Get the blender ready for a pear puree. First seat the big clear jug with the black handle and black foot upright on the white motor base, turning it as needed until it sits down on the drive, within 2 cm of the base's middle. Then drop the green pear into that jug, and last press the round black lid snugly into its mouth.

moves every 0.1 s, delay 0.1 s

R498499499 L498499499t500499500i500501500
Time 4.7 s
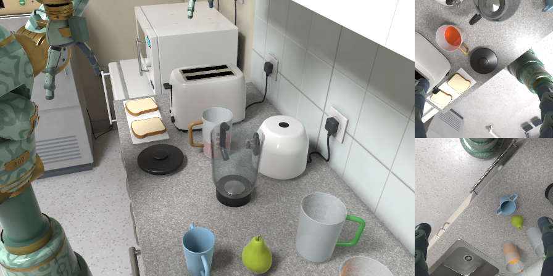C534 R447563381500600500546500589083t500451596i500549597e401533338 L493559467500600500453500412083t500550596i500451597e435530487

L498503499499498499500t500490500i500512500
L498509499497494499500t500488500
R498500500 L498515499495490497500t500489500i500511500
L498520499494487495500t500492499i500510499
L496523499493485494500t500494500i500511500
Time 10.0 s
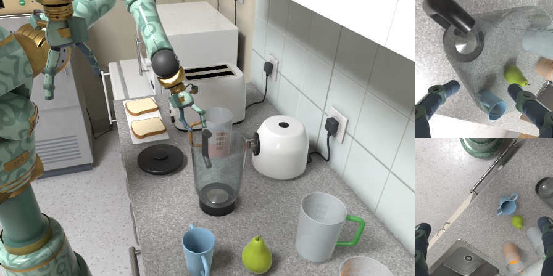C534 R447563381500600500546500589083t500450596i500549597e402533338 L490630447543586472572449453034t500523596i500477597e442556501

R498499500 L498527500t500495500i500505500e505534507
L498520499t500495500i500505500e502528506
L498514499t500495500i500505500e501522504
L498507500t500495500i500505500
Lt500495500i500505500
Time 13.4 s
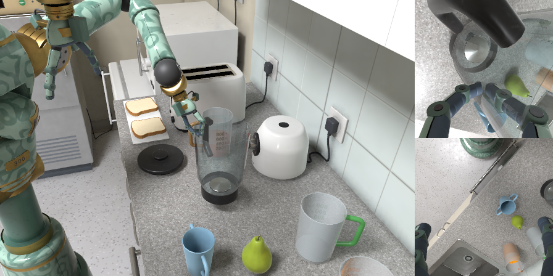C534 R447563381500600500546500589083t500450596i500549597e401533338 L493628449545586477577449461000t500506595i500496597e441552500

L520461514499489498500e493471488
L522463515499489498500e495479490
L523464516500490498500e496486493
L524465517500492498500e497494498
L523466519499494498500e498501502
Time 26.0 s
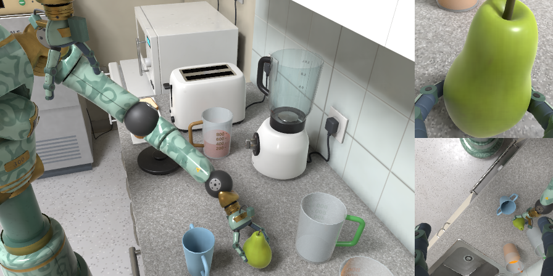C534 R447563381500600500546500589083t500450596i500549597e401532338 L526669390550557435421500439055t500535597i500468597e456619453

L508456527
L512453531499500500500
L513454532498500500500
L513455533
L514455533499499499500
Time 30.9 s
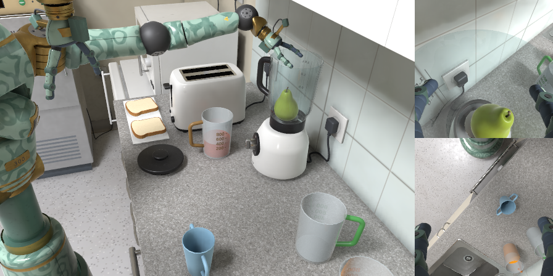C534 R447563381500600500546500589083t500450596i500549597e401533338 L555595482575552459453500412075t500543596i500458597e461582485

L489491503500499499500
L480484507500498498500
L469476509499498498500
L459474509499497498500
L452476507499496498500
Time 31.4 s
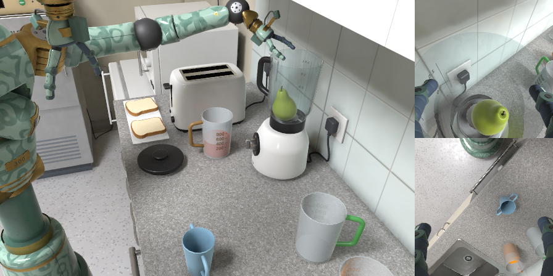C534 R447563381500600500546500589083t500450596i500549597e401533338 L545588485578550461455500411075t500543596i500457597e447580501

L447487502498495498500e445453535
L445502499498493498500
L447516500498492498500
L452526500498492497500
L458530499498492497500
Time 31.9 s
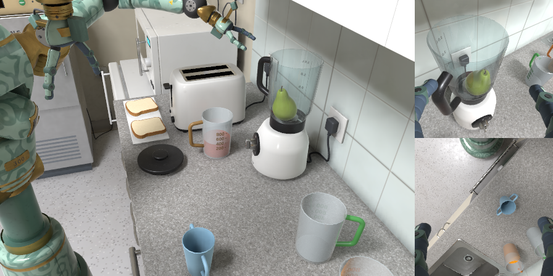C534 R446563381500600500547500589083t500450596i500549597e401533338 L518588487584546470467499406075t500543596i500457597e420554511

L462531497498494498500e500448475
L463533496499494498500e508471480
L462537499499493497500e510490490
L461538500499493497500
L461539499500494497500
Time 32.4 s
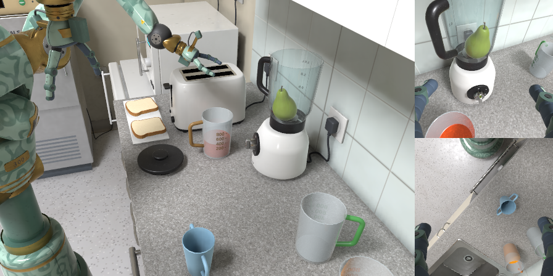C534 R447563381500600500546500589083t500450596i500549597e402533338 L498607486589542480480497402075t500543596i500457597e422540503

L461539498500495497500
L461539498500496497500
L460539497500497497500
L460540497500497497500
L461539497500498497500
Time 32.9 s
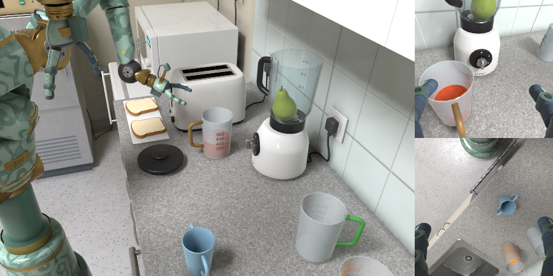C534 R447563381500600500546500589083t500450596i500549597e402533338 L477629485592537488488498401075t500543596i500457597e429556508

L461539498500498497500
L461539497
L463539497501499498500
L468537497501499497500
L475533498
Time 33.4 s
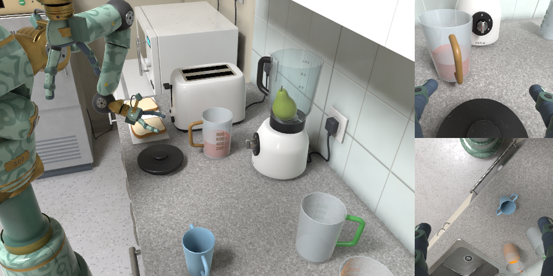C534 R447563381500600500546500589083t500450596i500549597e401533338 L457651484594533491490499400075t500543596i500457597e434583509

L483527498
L492521498500499499500
L497513499
L499505499
hold
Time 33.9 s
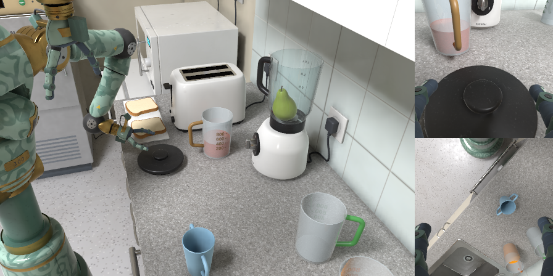C534 R447563381500600500546500589083t500450596i500549597e402533338 L452662483595531492492499400075t500543596i500457597e434594507

L499499500
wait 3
L500499500
L501500501
hold
hold
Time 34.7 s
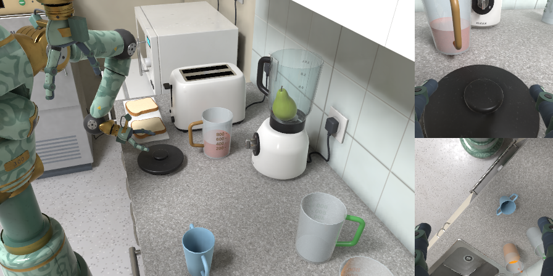C534 R447563381500600500546500589083t500450596i500549597e402533338 L452663484595531492491500400075t500543596i500457597e434594507

hold
L507508498t500495500i500505500
L515518497
L515520498
L510518498t500497500i500505500
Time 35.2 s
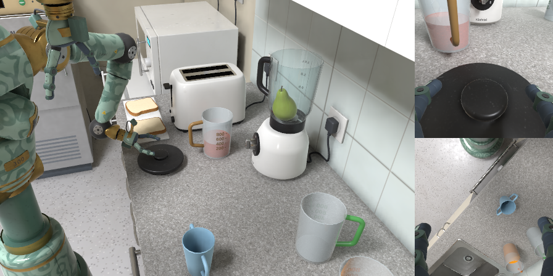C534 R447563381500600500546500589083t500450596i500549597e402533338 L458669483595531492491499400066t500539596i500462597e434598506

L505514499i500505500
L501511499t500498500i500505500
Lt500498500i500505500
Lt500497500i500505500
Lt500497500i500505500
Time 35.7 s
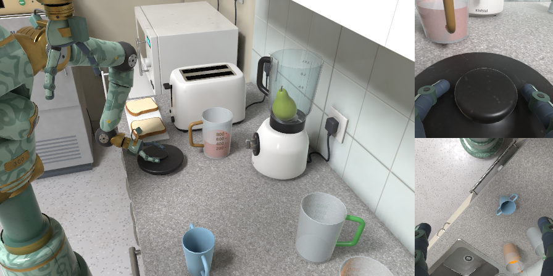C534 R447563381500600500546500589083t500450596i500549597e402533338 L459674483595531492492499400056t500535596i500468597e434602504

Lt500497500i500505500
L499500500t500497500i500505500
Lt500497500i500505500
Lt500501500i500505500
Lt500486499i500520496
Lt500471493i500537483
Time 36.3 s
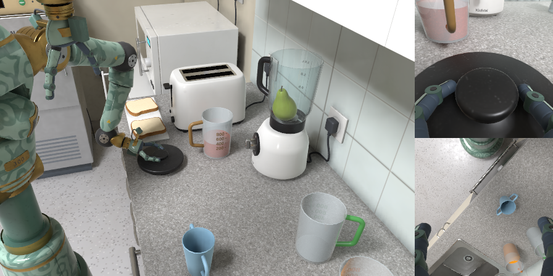C534 R447563381500600500546500589083t500450596i500549597e402533338 L459674483595531492492499400049t500533596i500474597e434602504

Lt500460484i500545468
Lt500462484
Lt500461483i500546466
Lt500462483
hold
L498497500
L498488500
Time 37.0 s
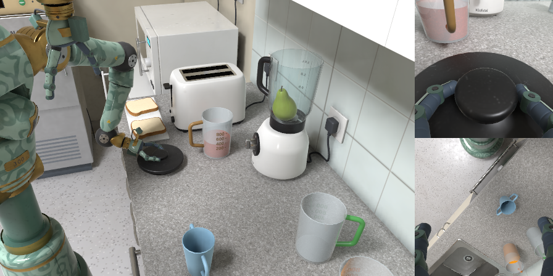C534 R447563381500600500546500589083t500450596i500549597e402533338 L459674483595531492492499400043t500529596i500475597e434602504

L497477500
L495465500500501499500
L494456501500502499500
L497449502500502500500
L502446501500502500500
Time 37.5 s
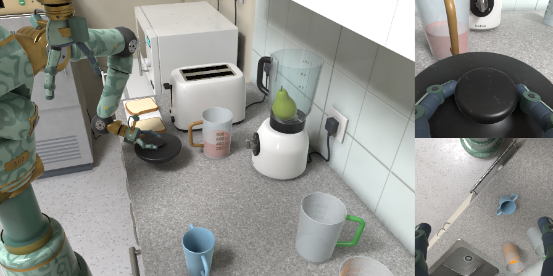C534 R447563381500600500546500589083t500450596i500549597e401533338 L458657483595531490490500401043t500529596i500475597e434585509

L509446500500502499500
L516447500500502499500e490441500
L523449500500502500500
L527451500
L530453499500501499500
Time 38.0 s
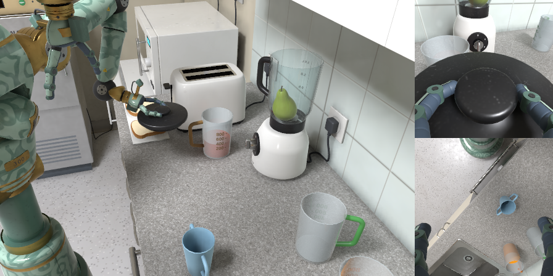C534 R447563381500600500546500589083t500450596i500549597e401533338 L467629484594531487487500401043t500529596i500475597e429553508

L532455499
L534457499500501500500
L536458499
L537459499
L538460498
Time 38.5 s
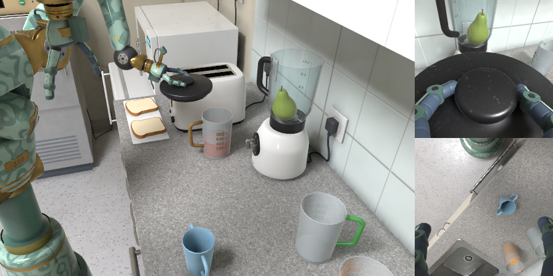C534 R447563381500600500546500589083t500450596i500549597e402533338 L486606483594531486485500401043t500529596i500475597e421534500

L540462498
L541464498
L542466499
L544468499
L546471499
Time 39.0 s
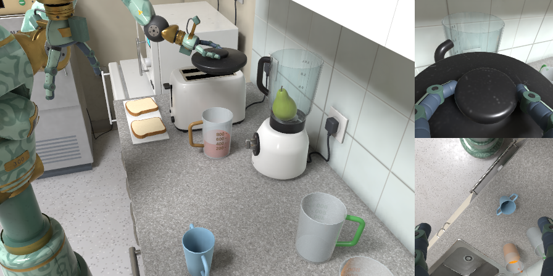C534 R447563381500600500546500589083t500450596i500549597e402533338 L509587483594531486485500401043t500529596i500475597e424530495

L548475498501499499500
L550482499501498499500
L551489499500498499500
L550497499500498499500
L547504499500498500500
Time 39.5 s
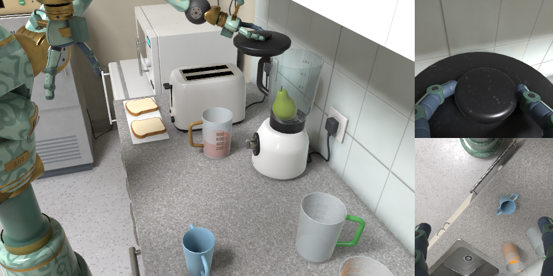C534 R447563381500600500546500589083t500450596i500549597e401533338 L537578482594530488487500401043t500529596i500475597e441538491

L538508499500498500500
L528509499
L517508499
L509505500
L503501499
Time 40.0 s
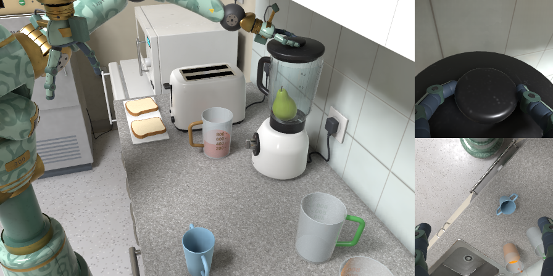C534 R447563381500600500546500589083t500450596i500549597e401533338 L555583482595531490489500401043t500529596i500475597e453551488

L499499499
hold
hold
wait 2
L496498498
hold
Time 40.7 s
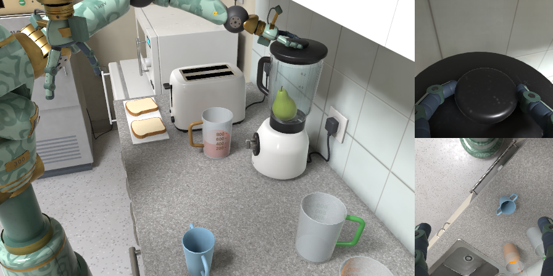C534 R447563381500600500546500589083t500450596i500549597e401533338 L555584482595531490489500401043t500529596i500475597e453552488

L496498498
hold
L497498499
hold
L497500499
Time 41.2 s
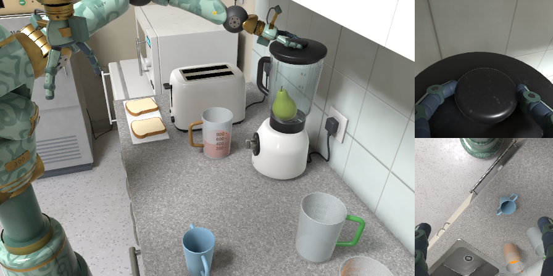C534 R447563381500600500546500589083t500450596i500549597e401533338 L555583482595531490489500401043t500529596i500475597e453551488

L498503499
L498505500
L497506500
L497506500
L499507500500499500500
